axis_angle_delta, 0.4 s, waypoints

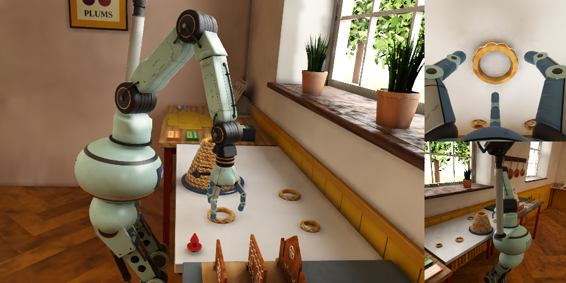R 288 -304 837, -1 0 -100, 50 86 0, 109, tips 0 -63 147, 54 31 147, -54 31 146. Base. Camera 134 -1335 1359, 10 96 -28, 99 -9 5

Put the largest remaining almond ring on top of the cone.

position: -0.1 0.0 -2.3; gripper: 10.9; thumb: 0.0 0.0 0.0; index: 0.0 0.0 0.0; middle: -0.1 0.0 0.0
base: 0.0 0.0 0.0
